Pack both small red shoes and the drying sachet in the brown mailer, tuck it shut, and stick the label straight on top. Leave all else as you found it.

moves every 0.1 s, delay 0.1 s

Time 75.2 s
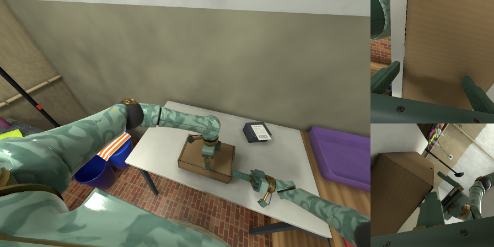C548 R550653310406501533475433430000e600595247 L530652329516598494534500594110e453573323

L502506504
L500507501
L500506500
L500507500
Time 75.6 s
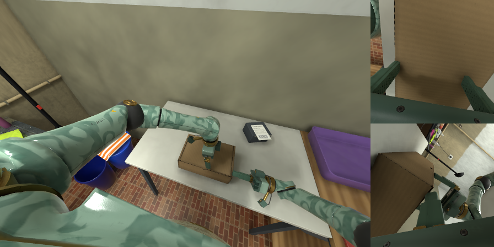C548 R550653310406501533475433430000e600595247 L531654331517598496534497594110e454574322

hold
hold
R506490499 L500494500
R512477496 L500479500
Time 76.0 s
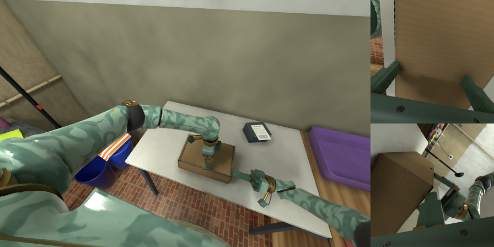C548 R551653310406501533475433430000e602594246 L530654331517598495534499594110e454574322

R516464494500500501500 L500462500500500500500
R517458493501500502500 L499455498498500500500
R515463494501500502500 L499461498498500500500
R511473496 L500471498498501501500
